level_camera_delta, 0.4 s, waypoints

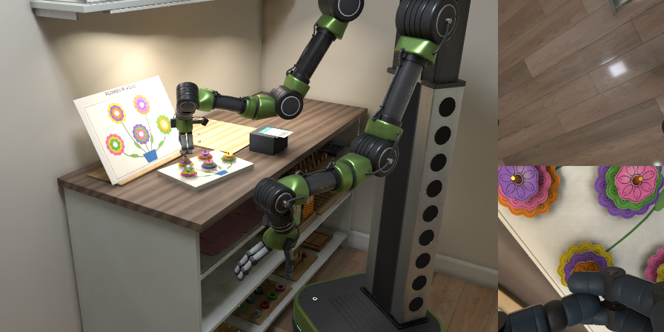R -217 674 1719, 0 100 0, 33 0 -94, 0, tips 0 4 123, 12 0 129, -12 1 129. L 48 773 1137, -34 94 -1, 86 31 40, 126, tips 0 75 145, 12 -74 147, -12 -74 147. Base. Camera 1538, 0 39 92, 100 -1 0

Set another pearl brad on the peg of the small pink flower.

R498501500t500490506i500504501m500503502 L500500500 B500500500
